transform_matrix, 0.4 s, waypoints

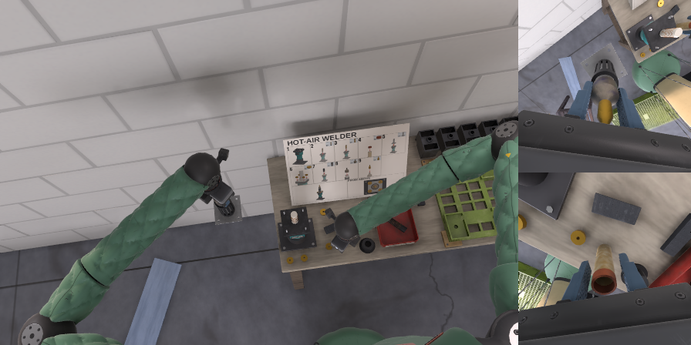R 510 -106 59, 0 0 -100, 54 -84 0, 44. L 674 227 436, 0 -1 -100, -84 -54 0, 37. Camera 209 124 1621, 39 -2 -92, -32 -94 -11
right matrix: 0.839 0.544 -0.002 0.510 0.544 -0.839 -0.001 -0.106 -0.002 0.000 -1.000 0.059; gripper: 0.044
left matrix: 0.544 -0.839 0.003 0.674 -0.839 -0.544 -0.011 0.227 0.011 0.004 -1.000 0.436; gripper: 0.037

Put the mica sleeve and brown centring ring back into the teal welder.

right matrix: 0.839 0.544 -0.002 0.510 0.544 -0.839 -0.001 -0.106 -0.003 0.000 -1.000 0.058; gripper: 0.012
left matrix: 0.544 -0.839 0.003 0.675 -0.839 -0.543 -0.012 0.228 0.012 0.004 -1.000 0.437; gripper: 0.029
